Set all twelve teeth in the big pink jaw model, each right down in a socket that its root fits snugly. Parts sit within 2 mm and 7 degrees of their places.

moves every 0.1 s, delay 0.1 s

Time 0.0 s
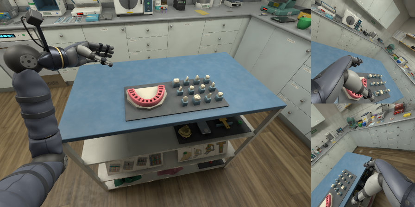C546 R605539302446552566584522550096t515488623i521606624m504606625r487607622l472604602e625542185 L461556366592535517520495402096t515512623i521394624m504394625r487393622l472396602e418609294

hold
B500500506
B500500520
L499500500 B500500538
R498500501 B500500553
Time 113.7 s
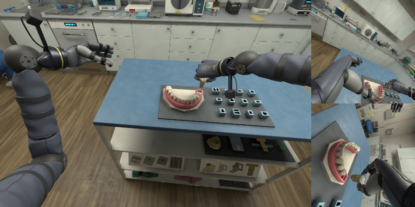C546 R555595385520579558405500532014t515526624i516565626m506545563r490543556l478542550e614533290 L461556366592535517520495402096t515512623i521394624m504394625r487393622l472396602e418609294

R500517500
R500517500
R500515500
R500514499
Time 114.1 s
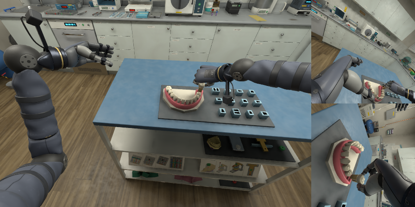C546 R555602385520579558405500532014t515526624i516565626m506545563r490543556l478542550e614536291 L461556366592535517520495402096t515512623i521394624m504394625r487393622l472396602e418609294

R500513499
R500513500e498502502
R500513500t500509498i501491498
R500509500t500503499i500497499
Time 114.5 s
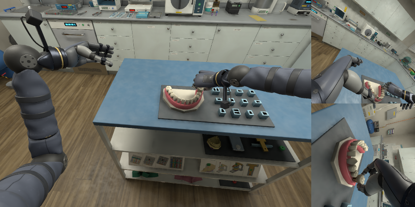C546 R555608385520579558405500532015t515526624i516565626m506545563r490543556l478542550e613539292 L461556366592535517520495402096t515512623i521394624m504394625r487393622l472396602e418609294

R500506500t500499500i500501500
R500502500t500498500i500502500
Rt500497500i500503500
Rt500496500i500504500
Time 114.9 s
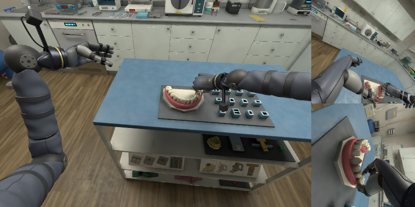C546 R555611385520579558405500532018t515524624i515567626m506545563r490543556l478542550e612540293 L461556366592535517520495402096t515512623i521394624m504394625r487393622l472396602e418609294

Rt500495500i500507500m500499505r500498504l500498504
Rt500497500i500505500m500500506r500499504l500499503
Rt500499500m500500506r500498507l501498506
R500499500m500500506l501499503
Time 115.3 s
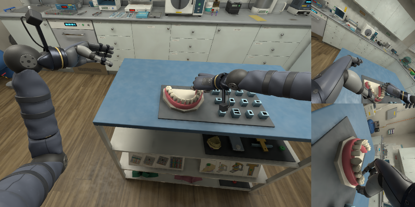C546 R555611385520579558405500532024t515520624i515573626m506544567r490541559l478540553e613540293 L461556366592535517520495402096t515512623i521394624m504394625r487393622l472396602e418609294

R500494500m500499505r500500504l500500502
R500487500m500499504r500500502l500500502
R500476499r500500502l501499502
R501468498t500495500i500504499l501499503
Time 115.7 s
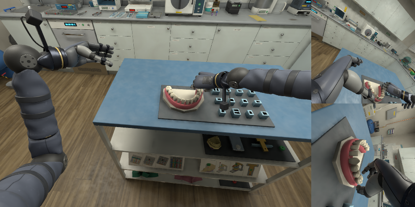C546 R555607385520579558405500532024t515520624i515574626m506544574r490541564l478540557e613537291 L461556366592535517520495402096t515512623i521394624m504394625r487393622l472396602e418609294

R505464496t500490500i500510499r500500502
R510463491i500510500e511484484
R519462483e517486477
R526462477e523488468
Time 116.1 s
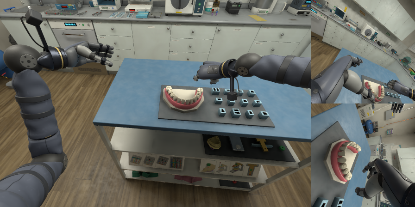C546 R557594383520579558405500532036t515512624i515582625m506544574r490541566l479539559e616533287 L461556366592535517520495402096t515512623i521394624m504394625r487393622l472396602e418609294

R528463476
R526464478
R519467484
R511471490
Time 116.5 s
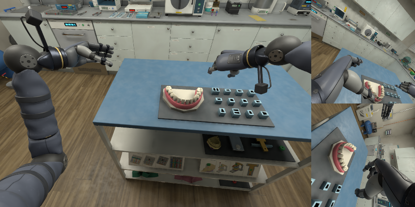C546 R569576373520579559405500532040t515510624i515585626m506544574r490541566l479539559e626529272 L461556366592535517520495402096t515512623i521394624m504394625r487393622l472396602e418609294

R505480496
R501489499
R500495500
R500498500
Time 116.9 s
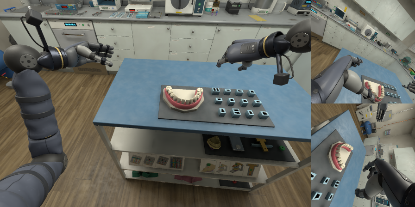C546 R571569371520579558405500532040t515510624i515585626m506544574r490541566l479539559e627528270 L461556366592535517520495402096t515512623i521394624m504394625r487393622l472396602e418609294

hold
hold
hold
hold
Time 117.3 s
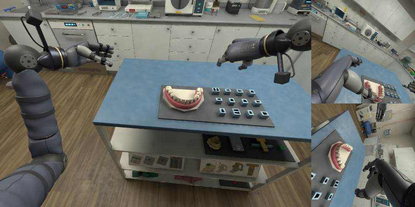C546 R571568371520579558405500532040t515510624i515585626m506544574r490541566l479539559e627528270 L461556366592535517520495402096t515512623i521394624m504394625r487393622l472396602e418609294

hold
hold
hold
hold
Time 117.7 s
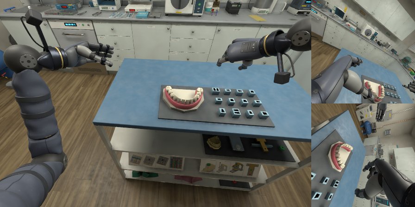C546 R571568371520579558405500532040t515510624i515585626m506544574r490541566l479539559e627528270 L461556366592535517520495402096t515512623i521394624m504394625r487393622l472396602e418609294

done
